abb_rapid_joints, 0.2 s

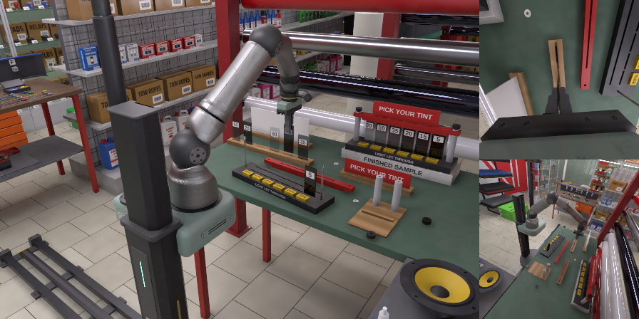R joints 20 42 35 90 -27 57 113, 608 31 137, 0 0 -100, -100 0 0, 3. Torso joints 564. Base. Camera -654 -767 715, 69 58 -43, 63 -78 -4
MoveAbsJ [20.5,41.7,35.0,89.9,-27.0,57.2,112.7], vmax, fine, tool0;
g_MoveTo 3.0;
Set_torso [564.3];
Set_base [0.0,0.0,0.0];

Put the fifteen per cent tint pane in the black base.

MoveAbsJ [23.7,37.2,37.0,91.8,-25.0,59.6,111.2], vmax, fine, tool0;
g_MoveTo 0.0;
